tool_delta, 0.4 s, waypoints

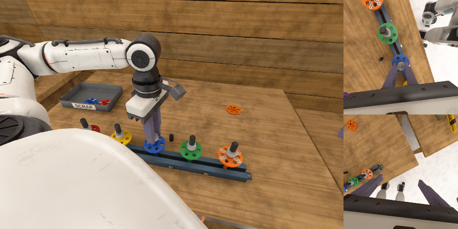R 373 222 148, 0 100 0, 66 0 -75, 128. L -56 381 325, 0 100 0, -43 0 -90, 25. Base. Head 49 42. Camera 515, 0 67 74, 100 0 0

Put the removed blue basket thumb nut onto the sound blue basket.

R500500500 L500500511500500549475 B500500500
